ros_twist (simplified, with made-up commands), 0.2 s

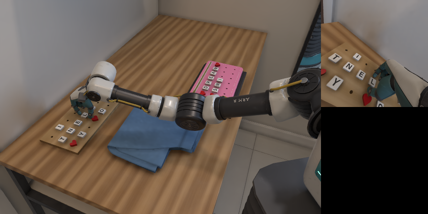R 625 -568 27, 1 0 -100, 83 -56 1, 19, tips 16 23 125, 15 70 126, 7 43 74, -10 40 66, -21 39 59. Base. Camera 490 230 710, -15 -74 -65, -98 20 0

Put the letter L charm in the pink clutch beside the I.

twist: {linear: {x: -0.001, y: 0.003, z: 0.004}, angular: {x: 0.00, y: 0.00, z: 0.00}}
gripper: {position: 0.013}
thumb: {thumb_x: -0.005, thumb_y: 0.028, thumb_z: 0.000}
index: {index_x: 0.002, index_y: -0.031, index_z: 0.001}
middle: {middle_x: 0.000, middle_y: 0.000, middle_z: 0.000}
ring: {ring_x: 0.000, ring_y: 0.000, ring_z: 0.000}
little: {little_x: 0.000, little_y: 0.000, little_z: 0.000}
cmd_vel: {linear: {x: 0.000, y: 0.000}, angular: {z: 0.00}}
